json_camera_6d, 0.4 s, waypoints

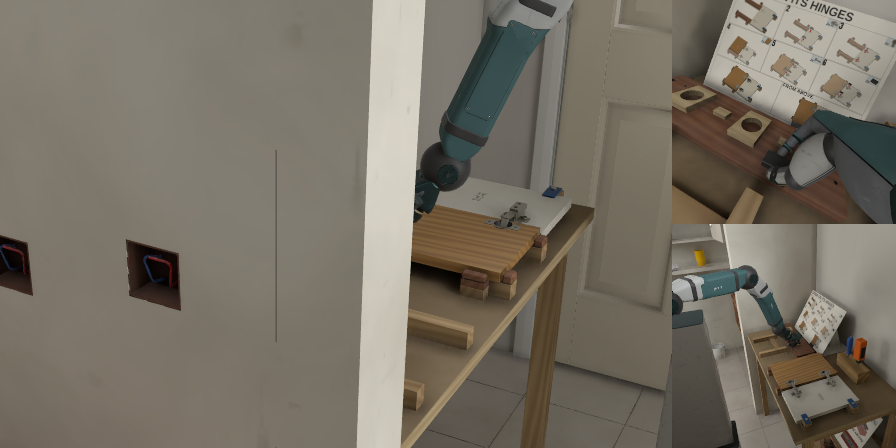R 15 91 1702, -20 98 5, -89 -21 41, 10, tips 15 29 125, 15 64 126, 7 44 74. Base. Camera 825, 2 -91 -41
{"arm": {"position": [0.015, 0.091, 1.702], "rotation": [-0.413, -0.040, -0.910, -0.887, -0.207, 0.412], "gripper": 0.010, "thumb": [0.015, 0.029, 0.125], "index": [0.015, 0.064, 0.126], "middle": [0.007, 0.044, 0.074]}, "base": [0.000, 0.000, 0.000]}

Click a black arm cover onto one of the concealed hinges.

{"arm": {"position": [0.015, 0.091, 1.702], "rotation": [-0.412, -0.040, -0.910, -0.888, -0.206, 0.412], "gripper": 0.000, "thumb": [0.017, 0.046, 0.119], "index": [0.018, 0.046, 0.119], "middle": [0.007, 0.044, 0.071]}, "base": [0.000, 0.000, 0.000]}
